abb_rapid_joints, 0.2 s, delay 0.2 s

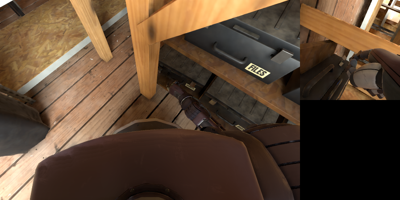R joints -17 32 -23 108 -26 -18 -29, 420 -182 257, 82 -40 -41, 39 91 -10, 0, tips 27 66 79, 24 93 102, 4 34 53, -8 32 49, -18 31 46. Torso joints 182. Camera 105 -7 877, 36 -3 -93, -10 -100 0
MoveAbsJ [-16.7,31.6,-22.9,107.9,-25.6,-18.4,-28.6], vmax, fine, tool0;
g_MoveTo 0.0;
Set_thumb [27.5,65.9,79.2];
Set_index [24.0,92.5,102.0];
Set_middle [4.2,34.3,53.4];
Set_ring [-8.3,31.5,49.4];
Set_little [-18.3,31.4,46.1];
Set_torso [182.1];

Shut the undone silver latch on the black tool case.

MoveAbsJ [-13.9,28.1,-22.7,101.1,-34.0,-11.0,-33.6], vmax, fine, tool0;
Set_thumb [27.4,65.8,79.1];
Set_index [23.9,91.8,101.8];
Set_middle [4.2,34.3,53.3];
Set_ring [-8.3,31.8,49.7];
Set_little [-18.0,31.2,46.3];
